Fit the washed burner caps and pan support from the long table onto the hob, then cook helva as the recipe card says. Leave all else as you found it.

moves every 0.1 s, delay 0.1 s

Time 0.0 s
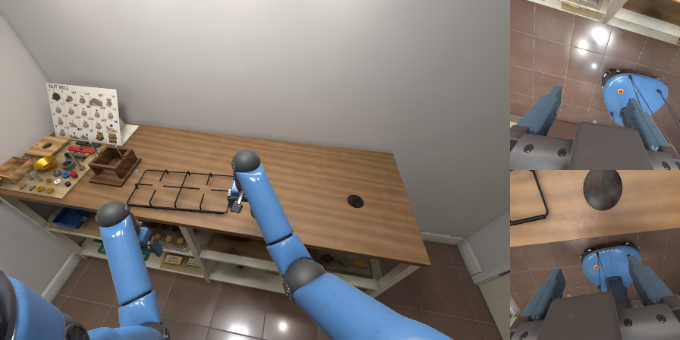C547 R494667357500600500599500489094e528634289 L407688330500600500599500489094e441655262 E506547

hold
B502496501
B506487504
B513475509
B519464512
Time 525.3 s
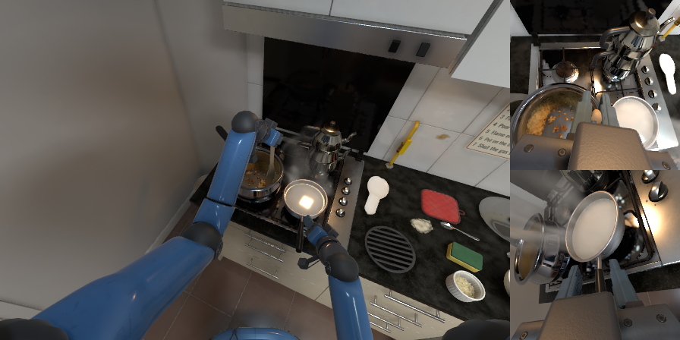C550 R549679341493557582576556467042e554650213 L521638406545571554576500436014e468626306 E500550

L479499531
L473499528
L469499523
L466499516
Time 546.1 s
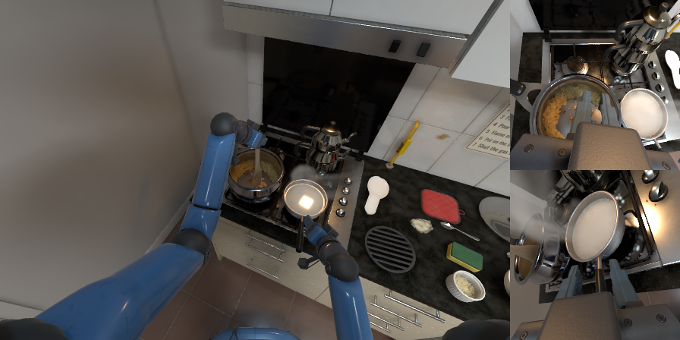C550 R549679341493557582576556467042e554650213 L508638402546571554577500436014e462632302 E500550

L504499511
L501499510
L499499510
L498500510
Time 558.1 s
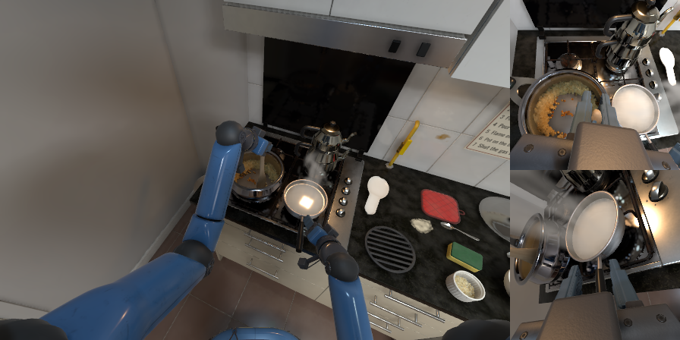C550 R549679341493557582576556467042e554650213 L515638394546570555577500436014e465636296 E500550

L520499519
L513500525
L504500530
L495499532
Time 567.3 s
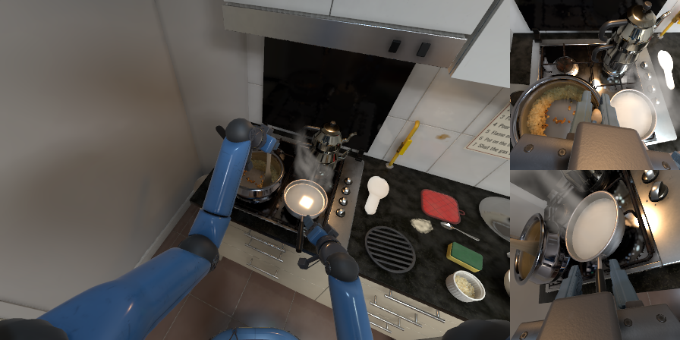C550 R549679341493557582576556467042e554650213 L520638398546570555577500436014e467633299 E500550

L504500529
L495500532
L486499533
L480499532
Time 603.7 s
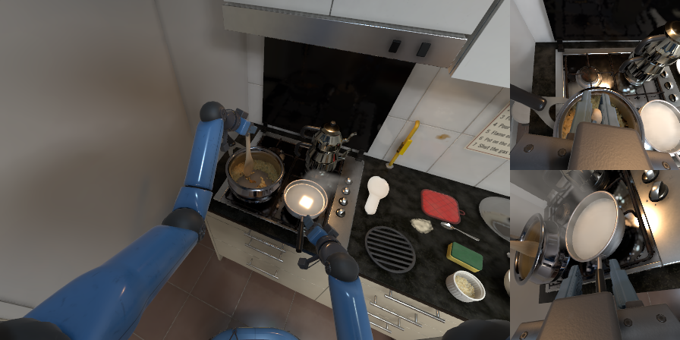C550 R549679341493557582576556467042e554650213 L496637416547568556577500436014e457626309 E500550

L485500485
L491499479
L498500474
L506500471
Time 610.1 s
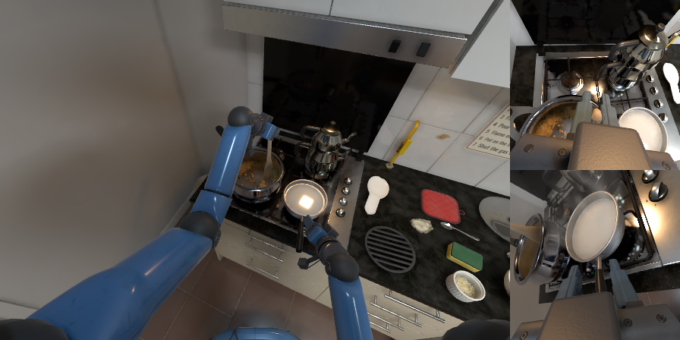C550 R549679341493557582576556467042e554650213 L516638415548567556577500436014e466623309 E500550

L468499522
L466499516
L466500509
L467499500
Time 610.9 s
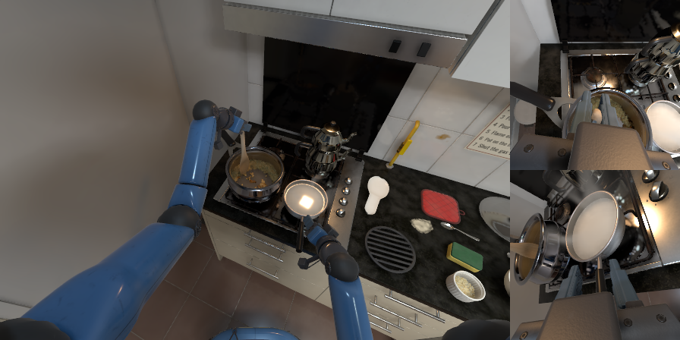C550 R550679341493557582576556467042e554650213 L492637417548567557577500436014e454626309 E500550

L501500473
L509500472
L515500474
L520500478
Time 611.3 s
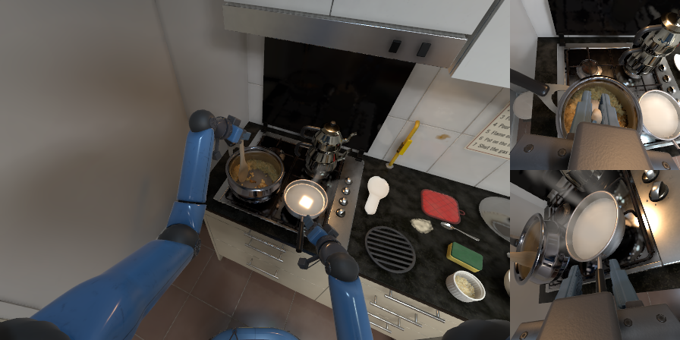C550 R549679341493557582576556467042e554650213 L495637404547567557577500436014e455634301 E500550

L523500483
L524499490
L523500495
L519500501
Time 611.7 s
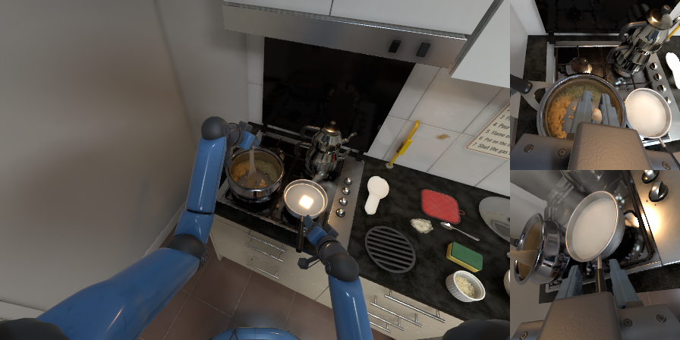C550 R549679341493557582576556467042e554650213 L504637400548567557577500436014e460635298 E500550

L515500505
L511499508
L507499510
L504500511
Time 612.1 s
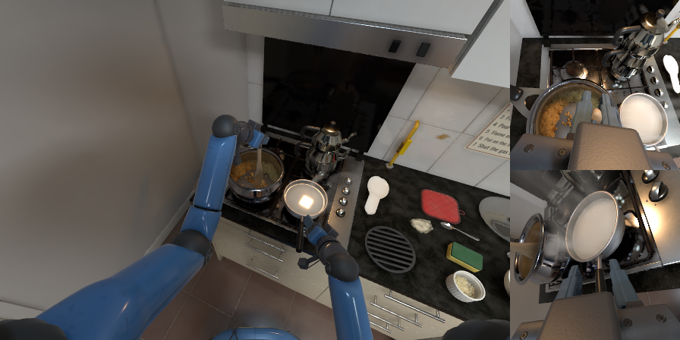C550 R549679341493557582576556467042e554650213 L510638404548567557577500436014e462633301 E500550

L501500510
L499499510
L498499510
L497499511
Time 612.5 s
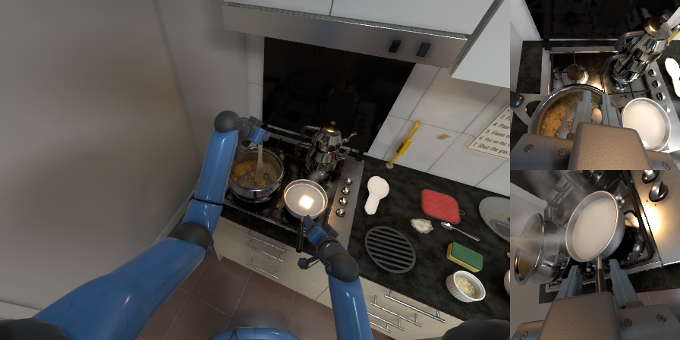C550 R549679341493557582576556467042e554650213 L510638408548567556577500436014e463630304 E500550

L495499511
L493500512
L490500513
L486500512
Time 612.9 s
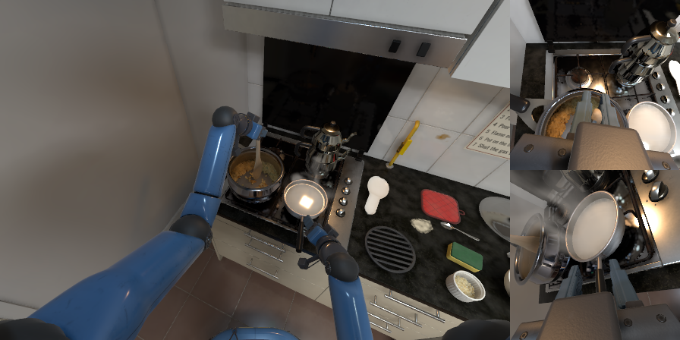C550 R549679341493557582576556467042e554650213 L507638414548567557577500436014e461627308 E500550

L483499510
L480499507
L479500503
L479500497
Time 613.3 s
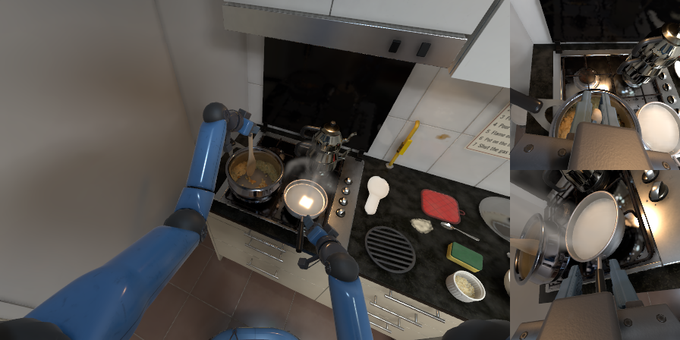C550 R549679341493557582576556467042e554650213 L499637417548567557577500436014e458625309 E500550

L480500491
L485499485
L491499479
L499499474
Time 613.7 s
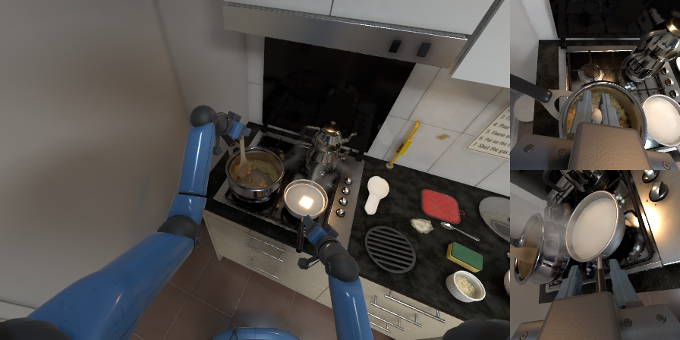C550 R550679341493557582576556467042e554650213 L492637411548567557577500436014e454631305 E500550

L506500471
L515500471
L522500473
L528500477
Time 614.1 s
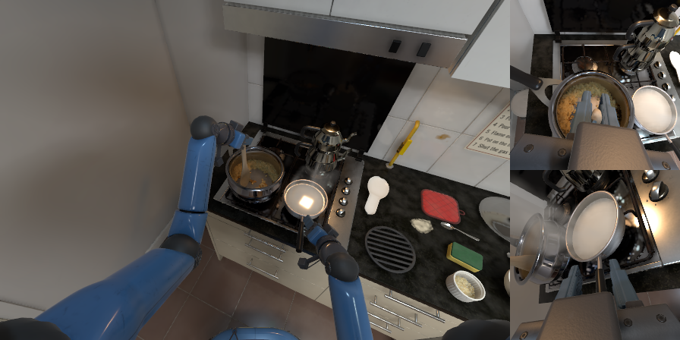C550 R549679341493557582576556467042e554650213 L497637398547567557577500436014e456637297 E500550

L532500482
L534500489
L533500496
L531499505
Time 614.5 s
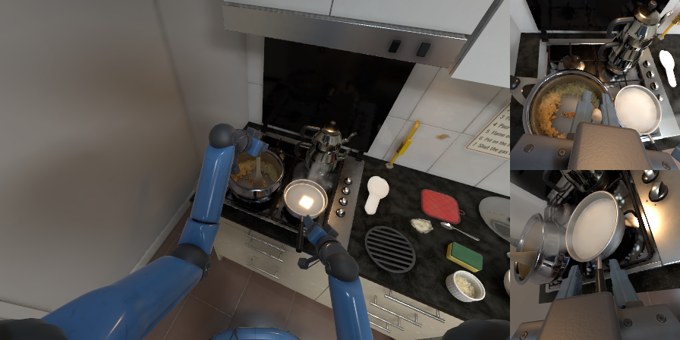C550 R549679341493557582576556467042e554650213 L512638393547567557577500436014e462638294 E500550

L527499512
L520500519
L513500525
L504499530
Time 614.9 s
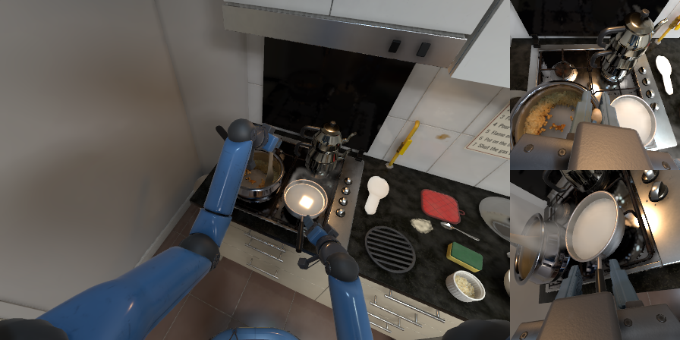C550 R549679341493557582576556467042e554650213 L521638403548568556577500436014e467632300 E500550

L495499532
L486499533
L479499532
L473499528
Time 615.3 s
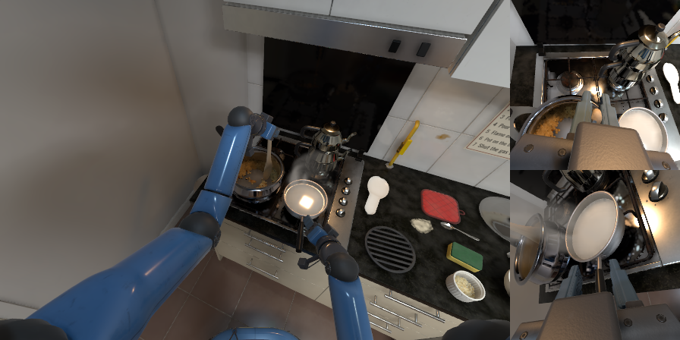C550 R549679341493557582576556467042e554650213 L515638417548567556577500436014e466623309 E500550

L468499523
L465499517
L465499510
L466500501
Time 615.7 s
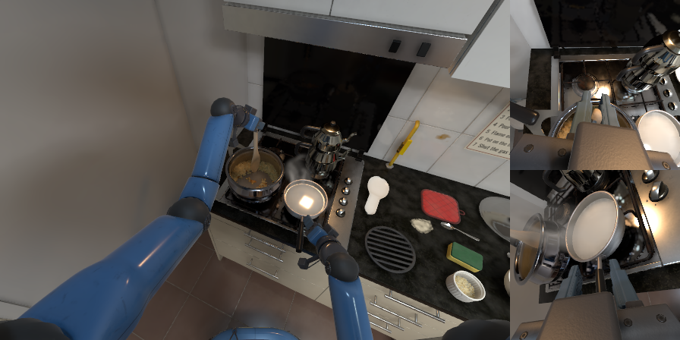C550 R549679341493557582576556467042e554650213 L502637423548567556577500436014e460619314 E500550

L468500494
L474499486
L480499480
L487500474
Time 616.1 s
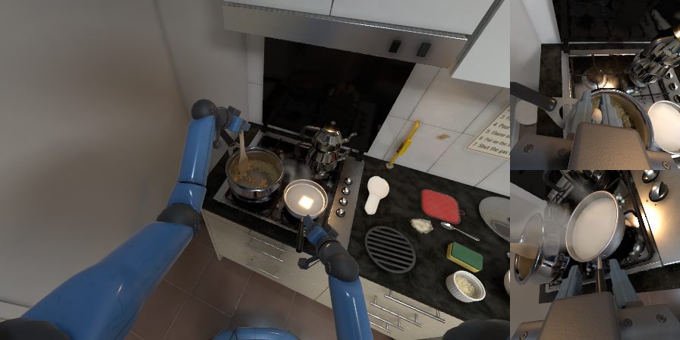C550 R549679341493557582576556467042e554650213 L490637418548567557577500436014e454625310 E500550

L494500472
L499500482
hold
hold
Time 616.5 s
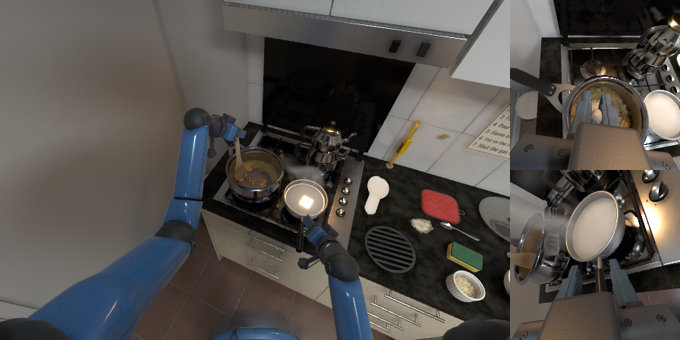C550 R549679341493557582576556467042e554650214 L489637410548567557577500436014e453631305 E500550

L500500501
hold
hold
hold
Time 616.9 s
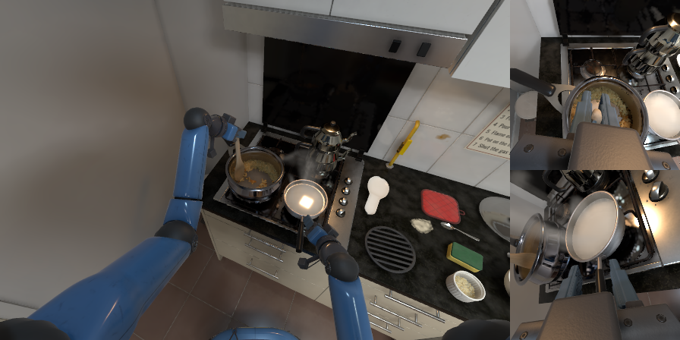C550 R549679341493557582576556467042e554650213 L489638410548567557577500436014e453631305 E500550

hold
hold
hold
hold
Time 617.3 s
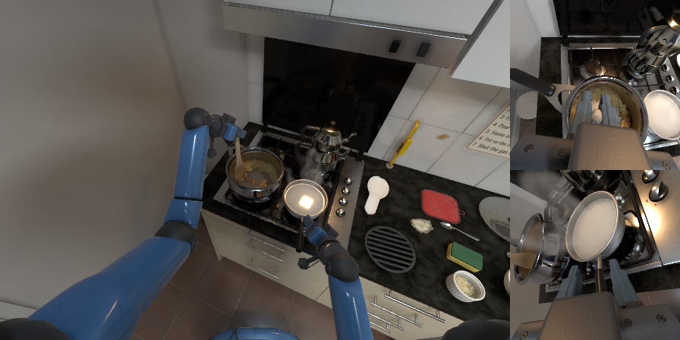C550 R549679341493557582576556467042e554650213 L489637410548567557577500436014e453631305 E500550

hold
L506499485
L513499471
L520500467
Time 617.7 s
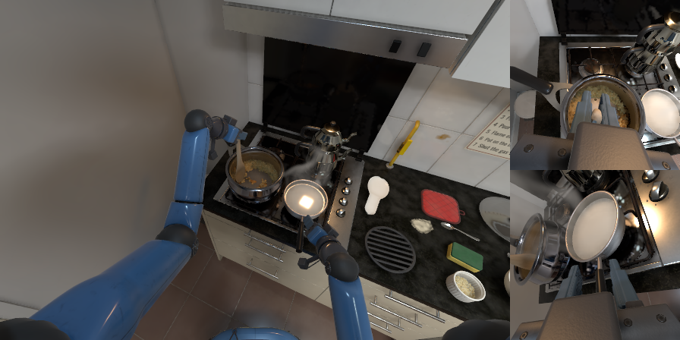C550 R550679341493557582576556467042e554650213 L491638404547567557577500436014e454634300 E500550

L527499470
L532500476
L534500482
L535500490
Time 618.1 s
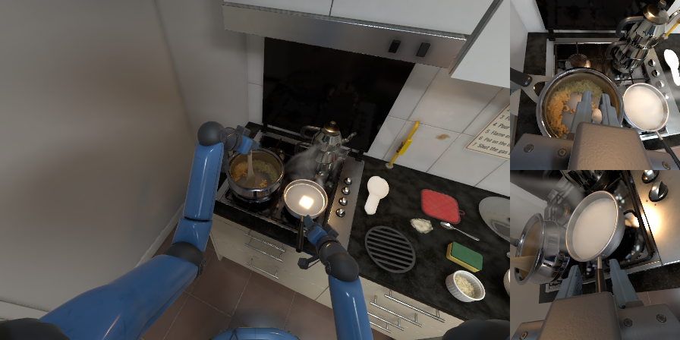C550 R549679341493557582576556467042e554650214 L504637394547567557577500436014e459639294 E500550

L534500498
L531500506
L527499512
L520499520
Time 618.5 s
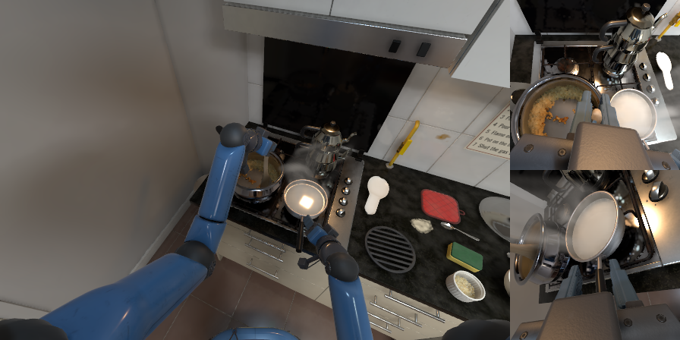C550 R549679341493557582576556467042e554650213 L518638395547567557577500436014e466636296 E500550

L513499526
L503500530
L495500532
L486499533
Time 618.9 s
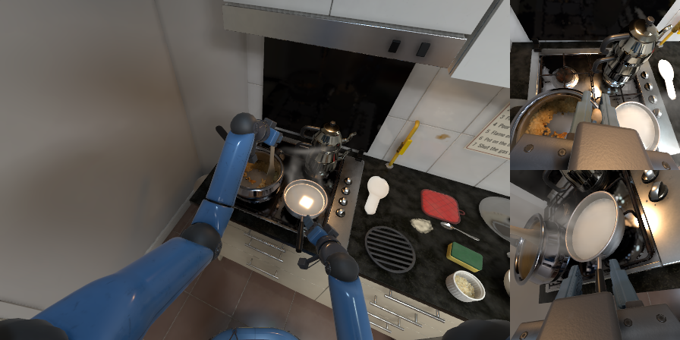C550 R549679341493557582576556467042e554650213 L521638408548567556577500436014e468628305 E500550

L479499532
L472499528
L468499522
L466499515
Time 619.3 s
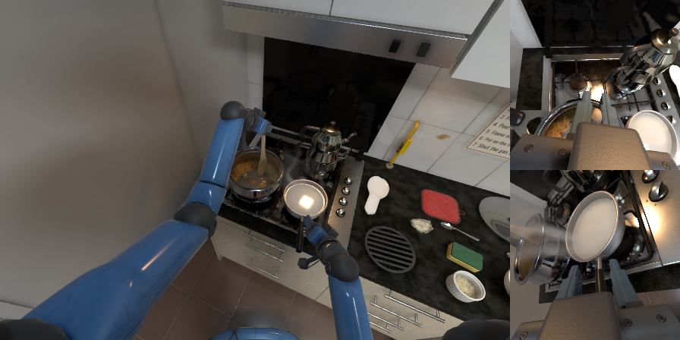C550 R549679341493557582576556467042e554650213 L508638421548567556577500436014e463620313 E500550

L466499508
L468499500
L471500493
L477500485
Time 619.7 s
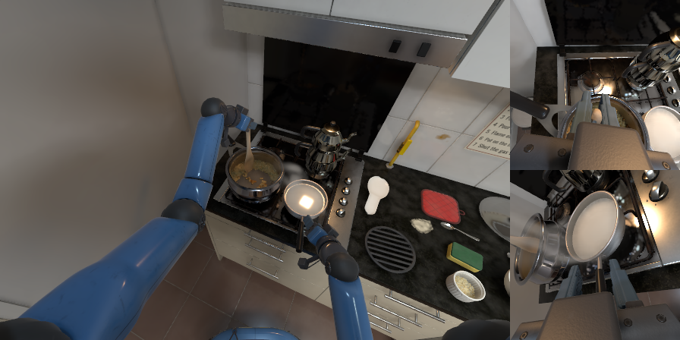C550 R549679341493557582576556467042e554650213 L496637421548567557577500436014e456622313 E500550

L484500479
L492499475
L500499473
L509500472
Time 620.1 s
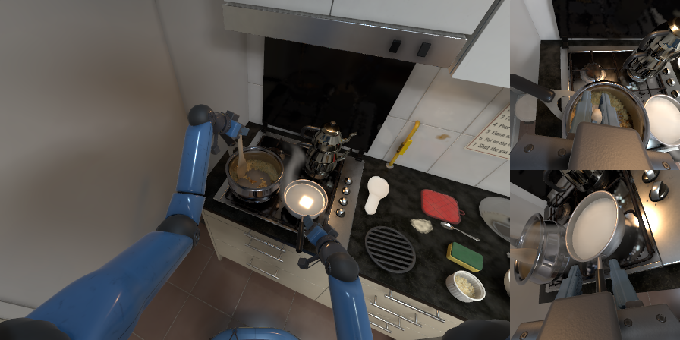C550 R550679341493557582576556467042e554650213 L491637411547567557577500436014e454630305 E500550

L516500474
L521500478
L523500483
L523500490
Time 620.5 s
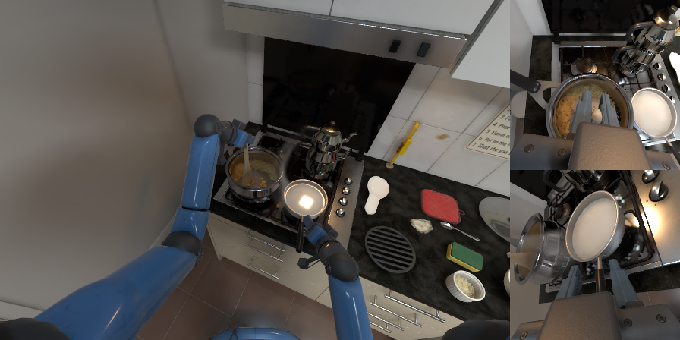C550 R549679341493557582576556467042e554650213 L499637401547567557577500436014e457635299 E500550

L522500495
L519500501
L515499505
L511500508
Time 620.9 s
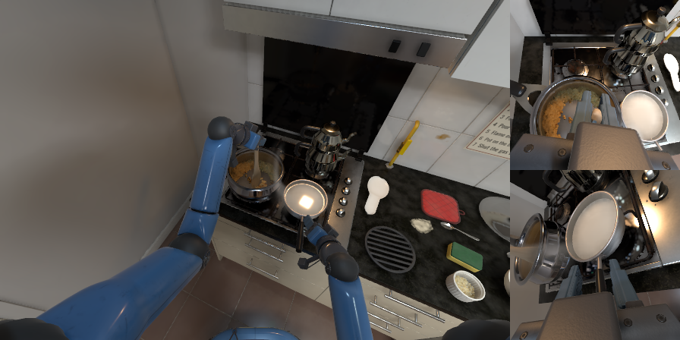C550 R549679341493557582576556467042e554650213 L508638401548567557577500436014e461634299 E500550

L507499510
L504499511
L502499510
L499499510
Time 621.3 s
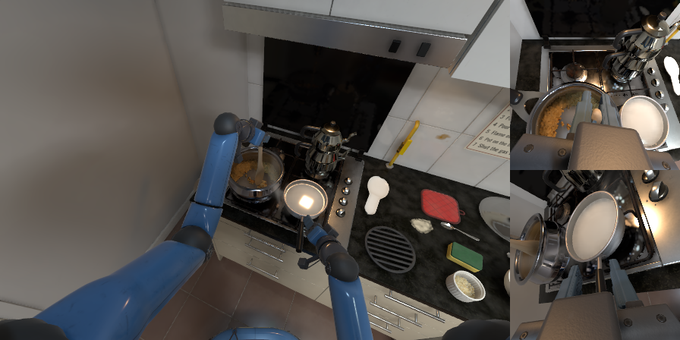C550 R549679341493557582576556467042e554650213 L510637406548567556577500436014e463631302 E500550

L498500510
L497500511
L495499511
L492499512
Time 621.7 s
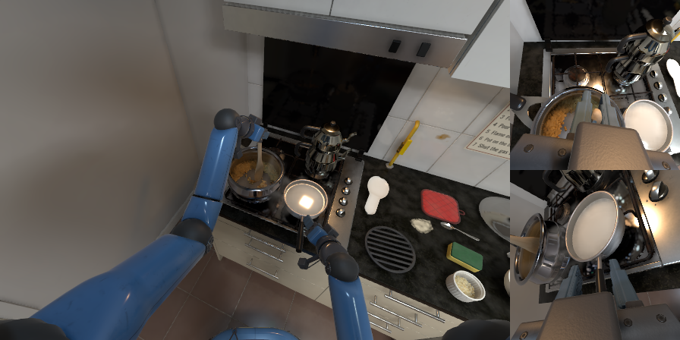C550 R549679341493557582576556467042e554650213 L509638411548567556577500436014e462628306 E500550

L490499512
L487500512
L483499511
L480499507
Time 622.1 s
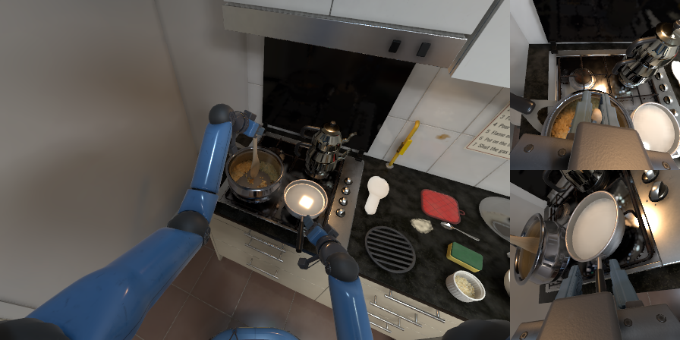C550 R549679341493557582576556467042e554650213 L503637416548567557577500436014e460625309 E500550

L479500503
L479500497
L480500491
L485500484
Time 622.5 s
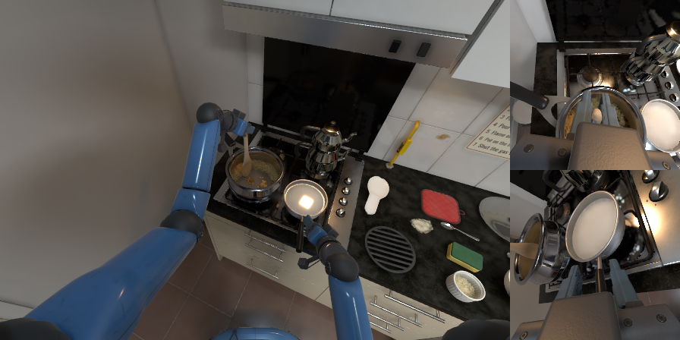C550 R549679341493557582576556467042e554650213 L494638415548567557577500436014e455627308 E500550

L491499479
L498499475
L506500472
L515500471
